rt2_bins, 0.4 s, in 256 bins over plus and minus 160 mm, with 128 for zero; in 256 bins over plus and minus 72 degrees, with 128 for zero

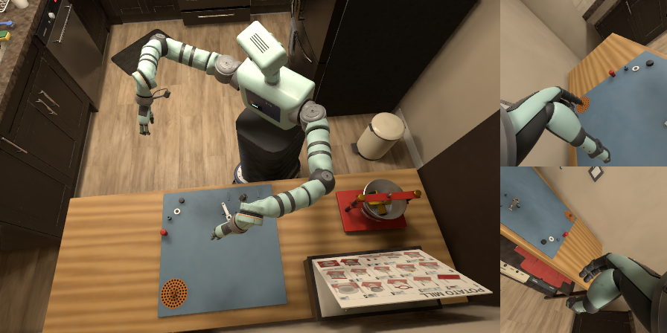R 507 -294 286, 3 -14 -99, 91 42 -3, 40, tips 13 13 104, 17 66 105, 3 65 105. L 653 224 244, 0 0 -100, -85 53 0, 60, tips 12 10 103, 13 -89 104, 5 -37 63. Base. Camera 745 417 1207, -34 -26 -90, -60 80 -1

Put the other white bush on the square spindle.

0 128 128 128 128 128 128 129 128 128 128 128 128 128 128 128 128 128 128 128 128 128 128 65 128 128 128 128 128 128 128 128 128 125 122 109
